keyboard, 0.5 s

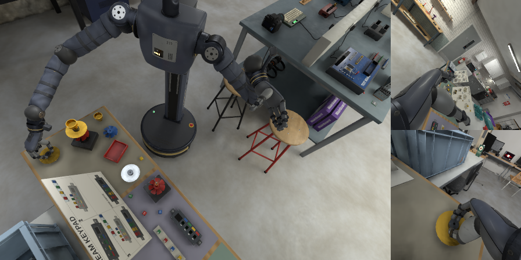R -611 997 342, 24 96 -15, -53 0 -85, 22, tips 15 28 124, 24 64 125, 7 65 125, -10 40 59, -21 40 53. L 307 478 323, -39 3 -92, -91 -14 38, 96, tips 15 12 123, 21 -106 124, 4 -106 125, -13 -107 122, -28 -104 102. Base. Camera 1847, 13 87 47, 99 -14 0

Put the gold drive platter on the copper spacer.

R> d58 r73 s16 q2 x15 thumb -1 1 0 middle -1 -1 0 ring -1 1 -1 little 0 1 -1
